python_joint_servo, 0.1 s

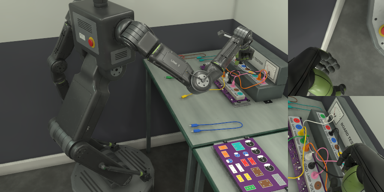R joints 36 46 -6 89 57 -85 -10, 538 -395 977, -1 3 -100, 96 28 0, 17, tips 17 24 106, 17 68 108, 6 44 74, -10 40 66, -22 39 59. L joints -34 11 -1 44 9 -29 37, -161 303 439, -69 -32 -65, -40 -59 71, 36, tips 15 -21 124, 21 -72 126, 4 -73 125, -12 -73 122, -27 -75 109. Torso joints 445. Base. Camera -649 -1121 1668, 52 65 -55, 77 -63 -1
right.servo_j([0.622, 0.800, -0.101, 1.549, 0.995, -1.482, -0.176])
right.gripper.move(0.017)
right.move_thumb(0.017, 0.024, 0.106)
right.move_index(0.017, 0.068, 0.108)
right.move_middle(0.006, 0.044, 0.074)
right.move_ring(-0.010, 0.040, 0.066)
right.move_little(-0.022, 0.039, 0.059)
left.servo_j([-0.585, 0.189, -0.023, 0.775, 0.164, -0.509, 0.653])
left.gripper.move(0.036)
left.move_thumb(0.015, -0.021, 0.124)
left.move_index(0.021, -0.072, 0.126)
left.move_middle(0.004, -0.073, 0.125)
left.move_ring(-0.012, -0.073, 0.122)
left.move_little(-0.027, -0.075, 0.109)
torso.move(0.445)
base.move(0.000, 0.000, 0.000)

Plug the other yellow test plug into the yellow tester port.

right.servo_j([0.575, 0.813, -0.077, 1.584, 1.118, -1.525, -0.276])
right.gripper.move(0.011)
right.move_thumb(0.017, 0.027, 0.106)
right.move_index(0.018, 0.064, 0.106)
right.move_middle(0.006, 0.044, 0.073)
right.move_ring(-0.010, 0.040, 0.065)
right.move_little(-0.021, 0.038, 0.059)
left.gripper.move(0.037)
left.move_thumb(0.015, -0.021, 0.125)
left.move_little(-0.027, -0.076, 0.110)
